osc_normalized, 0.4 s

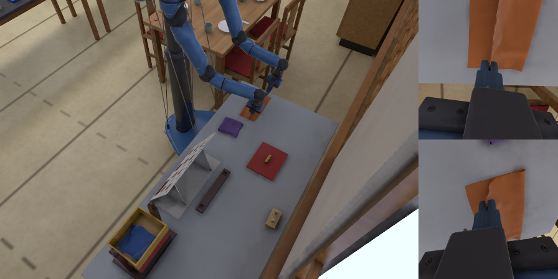R 486 -36 63, -16 21 -96, -99 -3 16, 2. L 485 182 63, -16 -21 -96, -99 4 16, 2. Base. Camera 947 -1230 1531, -32 48 -82, 83 55 0

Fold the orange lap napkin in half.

[0.059, 0.002, -0.112, -0.001, 0.035, 0.012, 0.97, 0.059, 0.008, -0.115, -0.002, 0.039, -0.013, 1.00, 0.000, 0.000, 0.000]
